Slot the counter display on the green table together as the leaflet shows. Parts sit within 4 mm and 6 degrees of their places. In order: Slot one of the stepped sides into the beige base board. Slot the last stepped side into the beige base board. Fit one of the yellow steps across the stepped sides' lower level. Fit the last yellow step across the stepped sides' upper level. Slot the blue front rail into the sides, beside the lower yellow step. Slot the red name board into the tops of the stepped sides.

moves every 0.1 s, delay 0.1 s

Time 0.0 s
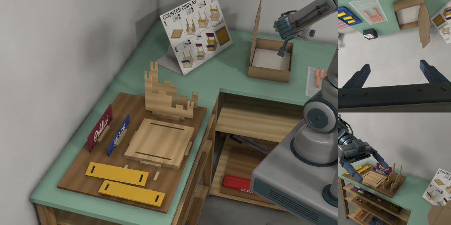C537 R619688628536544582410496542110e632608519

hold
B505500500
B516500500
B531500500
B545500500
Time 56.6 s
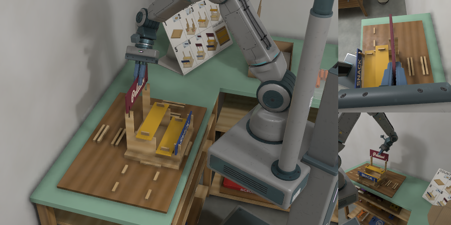C537 R474724587484582445404500528005e540625575

R500505500
R500505500
R501505500
R501505500
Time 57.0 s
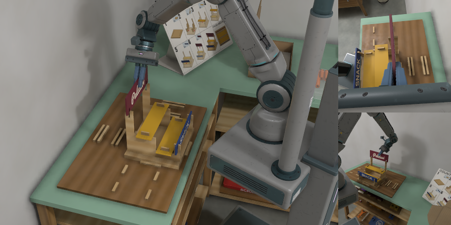C537 R474726587484582445404500528005e539626575

R500505500
R500505500
R500505500e496502499
R500505500e496502499
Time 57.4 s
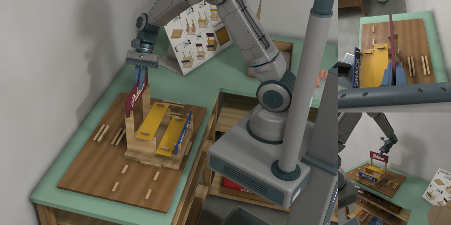C537 R474729587484582445404500528005e538627576

R500505500e497502500
R500505501
R500504501
R500504500
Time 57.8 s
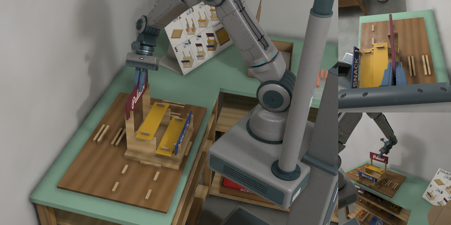C537 R474731587484582445404500528005e537628576

R500505500
R501505500
R501505500
R500505500
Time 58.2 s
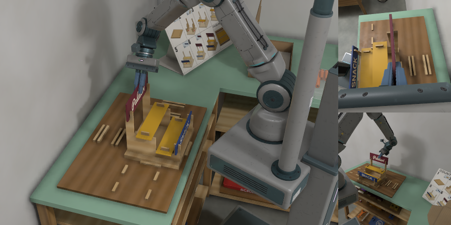C537 R474733587484582445404500528005e536628576

R500505500
R500505500
R500505500
R500505500
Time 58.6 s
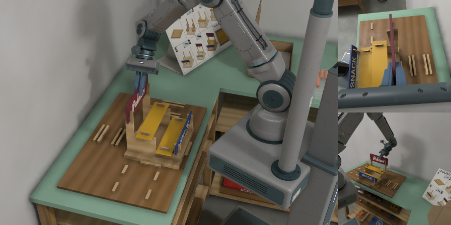C537 R474735587484582445404500528005e535630577

hold
hold
hold
R500500500500500500529
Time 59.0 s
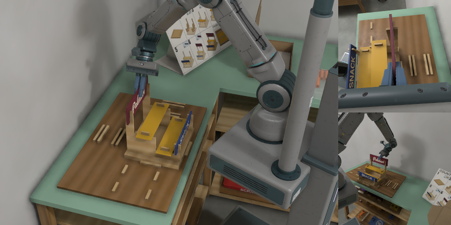C537 R474736587484582445404500528005e534630577

hold
hold
hold
R500498500
R501489500
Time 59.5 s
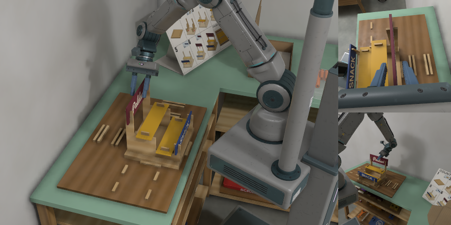C537 R474737587484582445404500528034e534630578

R502478500500500500514
R506467501
R512461502500500500540
R520460504
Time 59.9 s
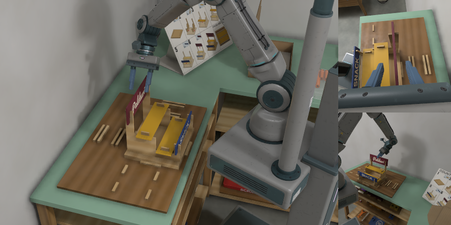C537 R476726587484582445404500528063e542624574

R526463505500500500514
R528465506
R527467505
R522474503
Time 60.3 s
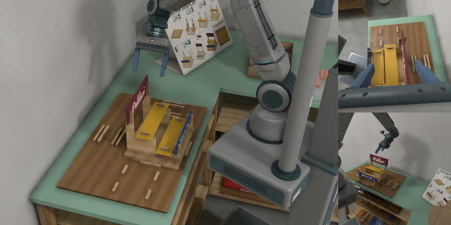C537 R485712589484582446404500528090e551618571

R516481503
R508490502
hold
hold
